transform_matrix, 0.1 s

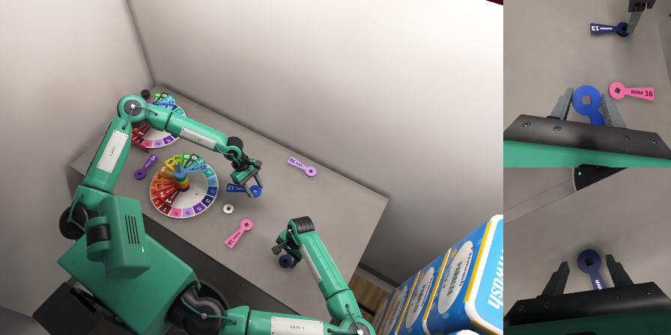R 437 -301 51, -25 4 -97, 16 99 0, 64. L 577 -62 127, -8 -54 -84, -99 15 -1, 48. Base. Camera 14 -452 1371, 43 31 -84, 58 -81 -1
right matrix: -0.955 0.156 -0.252 0.437 0.151 0.988 0.040 -0.301 0.256 0.000 -0.967 0.051; gripper: 0.064
left matrix: -0.133 -0.988 -0.076 0.577 -0.830 0.153 -0.536 -0.062 0.541 -0.008 -0.841 0.127; gripper: 0.048
base: 0.000 0.000 0.000

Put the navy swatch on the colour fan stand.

right matrix: -0.955 0.156 -0.252 0.437 0.151 0.988 0.040 -0.301 0.255 0.000 -0.967 0.051
left matrix: 0.109 -0.991 0.078 0.566 -0.835 -0.134 -0.534 -0.038 0.540 -0.007 -0.842 0.141; gripper: 0.042
